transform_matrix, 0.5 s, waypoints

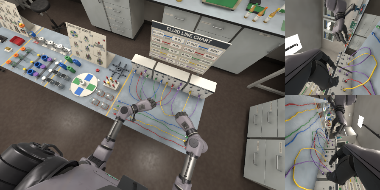R 455 -165 166, 75 1 -66, 18 96 23, 11, tips 15 28 124, 22 64 125, 5 44 74, -11 40 66, -27 38 59. L 453 53 165, 75 -26 -61, -22 77 -60, 11, tips 15 -28 124, 22 -64 126, 5 -44 74, -11 -40 66, -27 -37 59. Base. Camera 210 24 925, 33 15 -93, 42 -91 0
right matrix: -0.632 0.183 0.753 0.455 0.290 0.957 0.011 -0.165 -0.719 0.226 -0.658 0.166; gripper: 0.011; thumb: 0.015 0.028 0.124; index: 0.022 0.064 0.125; middle: 0.005 0.044 0.074; ring: -0.011 0.040 0.066; little: -0.027 0.038 0.059
left matrix: -0.627 -0.221 0.747 0.453 -0.586 0.766 -0.265 0.053 -0.513 -0.604 -0.610 0.165; gripper: 0.011; thumb: 0.015 -0.028 0.124; index: 0.022 -0.064 0.126; middle: 0.005 -0.044 0.074; ring: -0.011 -0.040 0.066; little: -0.027 -0.037 0.059
base: 0.000 0.000 0.000

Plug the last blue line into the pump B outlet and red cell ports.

right matrix: -0.631 0.182 0.754 0.457 0.290 0.957 0.011 -0.166 -0.720 0.225 -0.657 0.166; gripper: 0.010; index: 0.021 0.064 0.125; middle: 0.005 0.043 0.074; ring: -0.012 0.040 0.065; little: -0.027 0.038 0.060
left matrix: -0.626 -0.221 0.748 0.455 -0.587 0.765 -0.266 0.052 -0.514 -0.605 -0.608 0.165; thumb: 0.014 -0.027 0.124; middle: 0.005 -0.043 0.073; ring: -0.011 -0.041 0.066
base: -0.020 0.016 0.000
